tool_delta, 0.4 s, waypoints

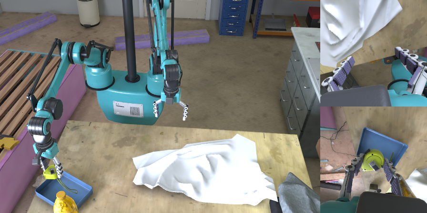R -452 1151 958, 0 100 0, 91 0 -41, 58. L 44 1098 1233, 0 100 0, -98 0 18, 116. Camera 1291, 0 64 77, 100 0 0

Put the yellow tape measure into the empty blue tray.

R500500533500500500487 L500500500500500500500
